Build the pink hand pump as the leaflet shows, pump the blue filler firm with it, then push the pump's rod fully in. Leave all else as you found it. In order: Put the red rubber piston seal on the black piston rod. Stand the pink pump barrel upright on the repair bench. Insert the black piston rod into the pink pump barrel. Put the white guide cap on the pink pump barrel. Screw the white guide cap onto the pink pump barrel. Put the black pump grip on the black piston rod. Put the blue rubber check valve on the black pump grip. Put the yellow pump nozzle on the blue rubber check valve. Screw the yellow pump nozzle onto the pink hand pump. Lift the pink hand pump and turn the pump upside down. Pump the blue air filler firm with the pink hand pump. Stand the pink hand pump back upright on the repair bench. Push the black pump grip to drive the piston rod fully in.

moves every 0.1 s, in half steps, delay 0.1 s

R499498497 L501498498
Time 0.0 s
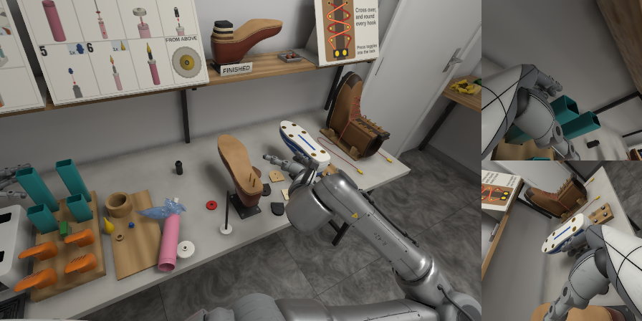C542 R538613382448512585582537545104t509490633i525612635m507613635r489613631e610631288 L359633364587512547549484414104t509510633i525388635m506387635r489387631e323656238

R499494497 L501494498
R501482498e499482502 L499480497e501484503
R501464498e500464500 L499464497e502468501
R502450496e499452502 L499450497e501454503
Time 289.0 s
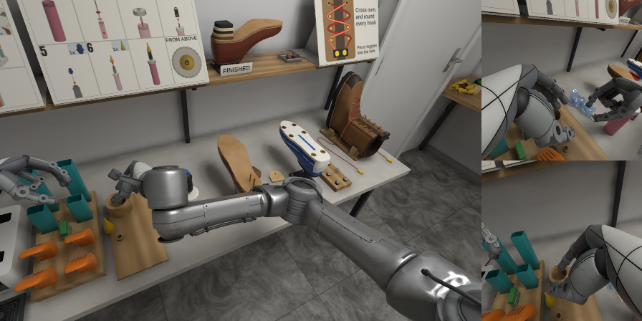C542 R428628352431572492490501599012t515531634i517571635m507547580r489544571e546624349 L403612341570571509512500401038t514476634i526422635m507422635r489456571e390567226

R468594512e489544473
R476584513501498503500e491538476
R482568511e494530480
R490550507501500503500
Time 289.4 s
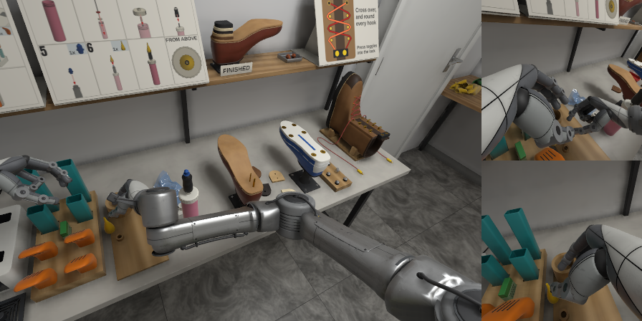C542 R420647355431571491488500599012t515531634i517571635m507547580r489544571e545632344 L403612341570571509512500401038t514476634i526422635m507422635r489456571e390567226

R496528503
R500514500
hold
hold
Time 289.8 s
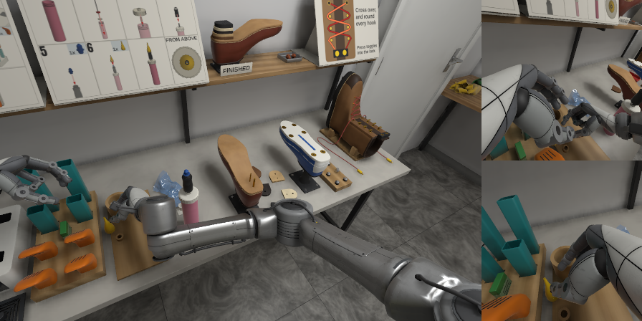C542 R418655356430571491488500599012t515531634i517571635m507547580r489544571e544635342 L403612341570571509512500401038t514476634i526422635m507422635r489456571e390567226

hold
R498502499
R492508498
R484518497
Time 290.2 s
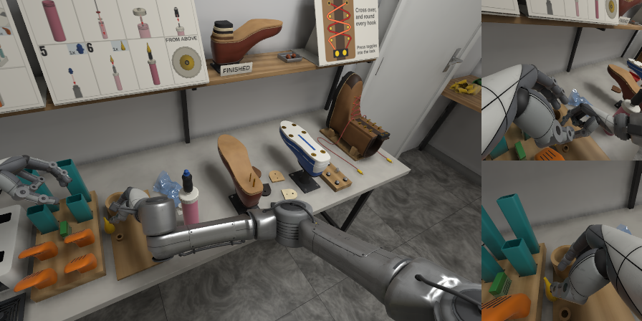C542 R417656356430571491488500599012t515531634i517571635m507547580r489544571e544636342 L403612341570571509512500401038t514476634i526422635m507422635r489456571e390567226

R476524495
R474526494
R478522496
R486516498
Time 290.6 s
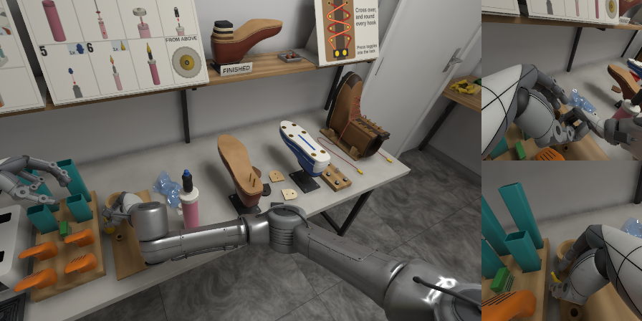C542 R412662355430571491487500599012t515531634i517571635m507547580r489544571e539637337 L403612341570571509512500401038t514476634i526422635m507422635r489456571e390567226

R493508497
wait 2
Rt500501500i499499500
Rt501504500i500495500
hold
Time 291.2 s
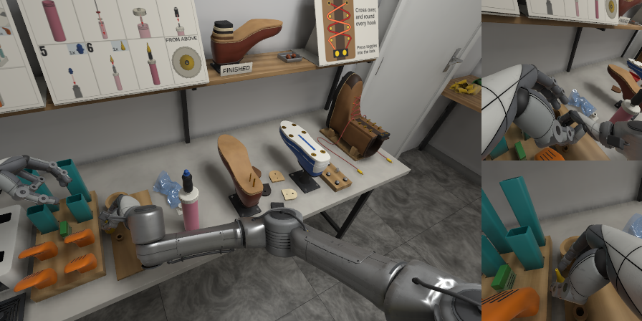C542 R410663355430571491488500599012t515531634i517571635m507547580r489544571e538638336 L403612341570571509512500401038t514476634i526422635m507422635r489456571e390567226

Rt501504500i501495500
Rt501503500i501495500
Rt500503500i500495500
Rt500503500i500495500
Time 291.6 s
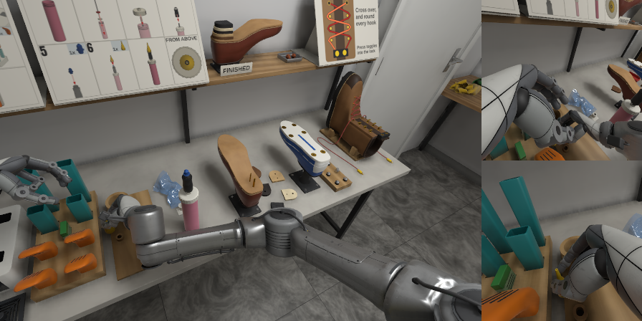C542 R410663355430571491488500599004t516536634i517565636m507547580r489544571e538638336 L403612341570571509512500401038t514476634i526422635m507422635r489456571e390567226

Rt500503500i500495500
Rt501503500i501495500
Rt500501500i500497499
Rt500504499i501495498m500500498r500500498
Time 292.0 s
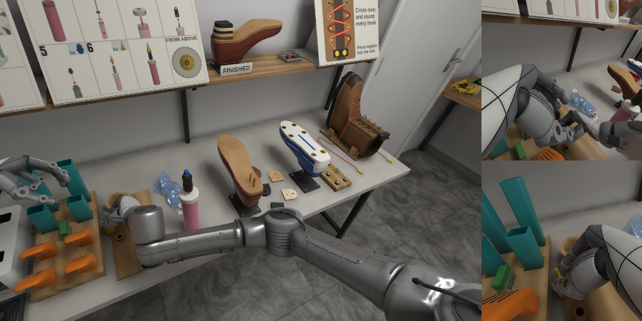C542 R410663355430571491488500599000t516538634i517560636m507547580r489544571e538638336 L403612341570571509512500401038t514476634i526422635m507422635r489456571e390567226

Rm500500496r500500497
Rt501507498i501494498r500500497
Rt501507498m500500497r500500497
Rt501507498m500500497r500500497
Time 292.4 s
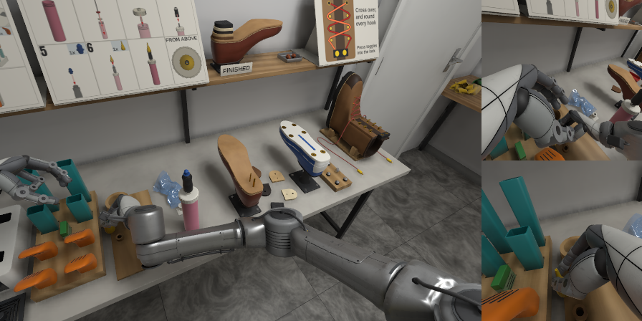C542 R410663355430571491488500599000t516538634i518559636m507547577r489544568e538638336 L403612341570571509512500401038t514476634i526422635m507422635r489456571e390567226

Rm500500497
Ri501494498m500500497r500501498
Ri501493498r500501498
R503494499
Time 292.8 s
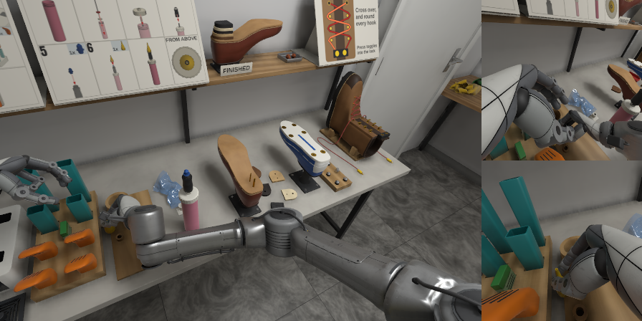C542 R410663355430571491488500599000t517539634i518559636m507547573r489544565e538638336 L403612341570571509512500401038t514476634i526422635m507422635r489456571e390567226

R503488499t501507498m500500499e496488505
R504474500t501507498r500501499
R509460500i501493498m500501499
R519442498t501508498r500501499
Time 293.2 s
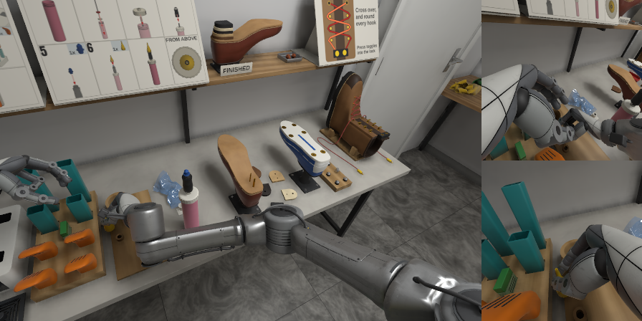C542 R411660355430571491488500599000t517539634i518559636m507547572r489545563e538636337 L403612341570571509512500401038t514476634i526422635m507422635r489456571e390567226

R528426497t501508498m500500499e511470527
R539408496t501508498i501492497m500500499r500500499e519462535
R546398495500498500500t501509498i502491497m500500498r500500499e522460537
R554392497500496500500i502490497r500500498e529458538
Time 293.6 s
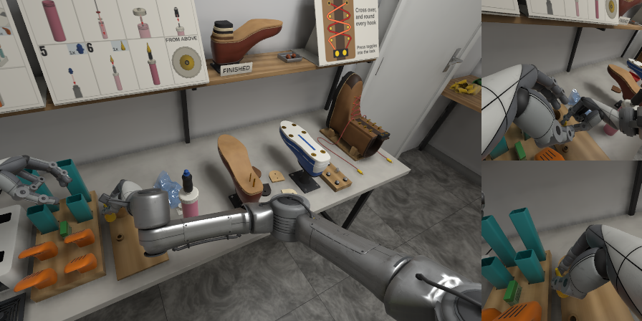C542 R418641355430570491488500599000t517539634i518559636m507548570r489546562e542629345 L403612341570571509512500401038t514476634i526422635m507422635r489456571e390567226

R558390498500494500500t501509497m500500498r500501498e531452539
R563388498500494500500t501509497e534448540
R564388499501492498500
R569390499499492497500
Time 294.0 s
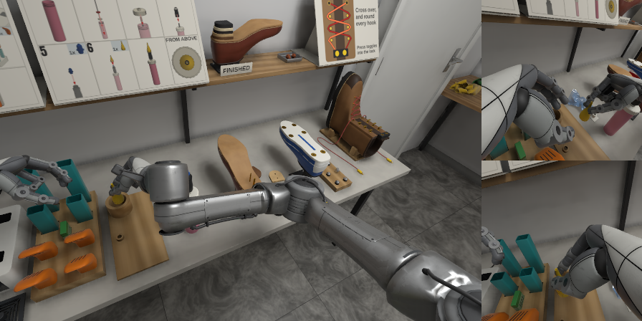C542 R428622354429570489484499599000t517539634i518558636m507548568r489547560e548622351 L403612341570571509512500401038t514476634i526422635m507422635r489456571e390567226

R572392501498492499500e542446533
R579406506500494500500e549450532
R590420511501494498500
R599440515
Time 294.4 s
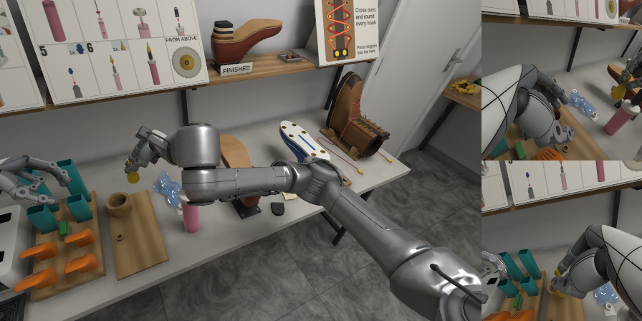C542 R444602355430570486480499598000t517539634i518558636m507548568r489547560e557611358 L403612341570571509512500401038t514476634i526422635m507422635r489456571e390567226

R602454519
R595472522e580494517
R586486520e578502512
R567500518e565510506
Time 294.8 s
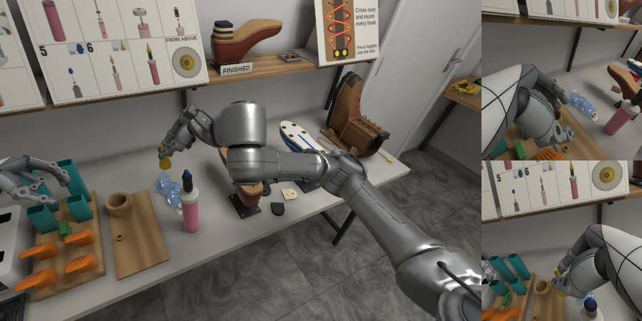C542 R463594359431571486479499598000t517539634i518558636m507548568r489547560e573608363 L403612341570571509512500401038t514476634i526422635m507422635r489456571e390567226

R549512514e552514502
R533512511
R522508506
hold
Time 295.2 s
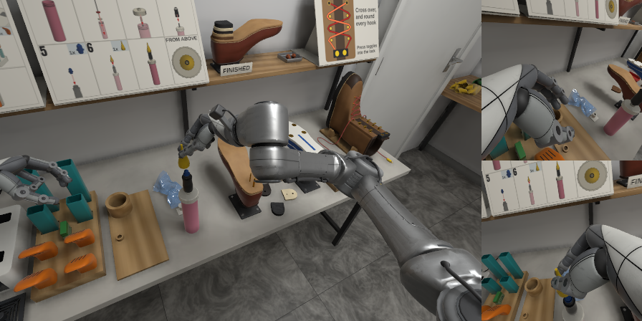C542 R472595362431571485479500598000t517539634i518558636m507548568r489547560e584610363 L403612341570571509512500401038t514476634i526422635m507422635r489456571e390567226

hold
hold
R503502499
R504506500499500502500
R504510500498500504500
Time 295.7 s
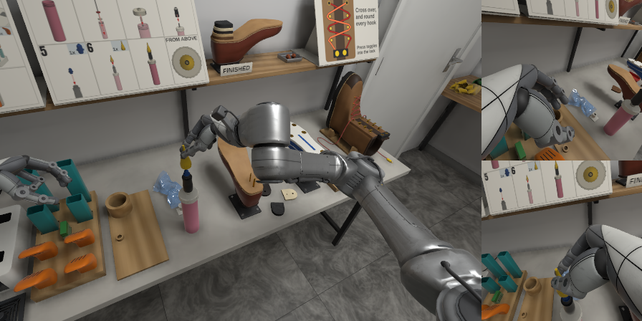C542 R473596362431571485479500598000t517539634i518558636m507548568r489547560e585610363 L403612341570571509512500401038t514476634i526422635m507422635r489456571e390567226

R503514499
R502518496499500502500
R504522497
R503520499
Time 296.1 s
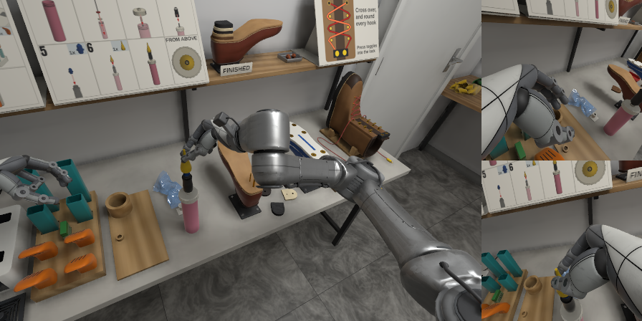C542 R473600362430570484479500598000t517539634i518558636m507548568r489547560e586614363 L403612341570571509512500401038t514476634i526422635m507422635r489456571e390567226

R503516499
R503514499
R503510499
R503506499
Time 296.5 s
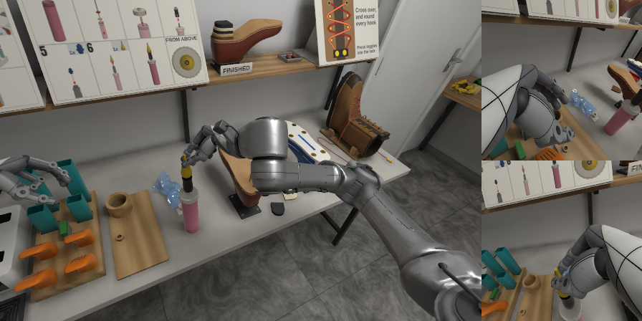C542 R473604362430570484479501598000t517539634i518558636m507548568r489547560e587617362 L403612341570571509512500401038t514476634i526422635m507422635r489456571e390567226

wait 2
R503500499t502507498i500493497
Rt501502499i500498499
Rt500499500i500501500
hold
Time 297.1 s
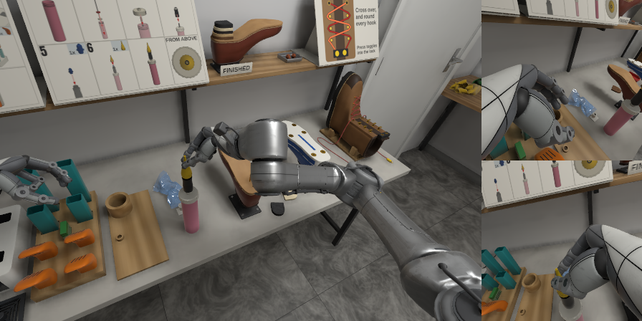C542 R473604362430570484479500598000t517538634i518559636m507548568r489547560e587618362 L403612341570571509512500401038t514476634i526422635m507422635r489456571e390567226

Rt500499500i500501500
Rt500499500i500501500
Rt500497500i500503500
Rt499493500i499509500m500500502r500499503
Rt499492500i499510500m500497505r500499506
Rt499495500m500499507r500499506
